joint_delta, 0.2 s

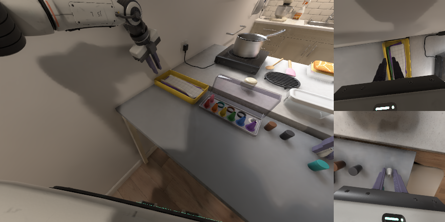R joints 102 83 -104 90 -89 87 -143, 408 -530 16, 0 0 -100, -50 -87 0, 27. L joints 114 25 -117 65 -67 60 -86, 678 159 141, 39 -19 -90, 77 -46 43, 20. Torso joints 338. Base. Head 10 48. Camera 148 14 425, 66 12 -74, 17 -98 0

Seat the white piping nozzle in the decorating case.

R500500500500500500500494 B500500500
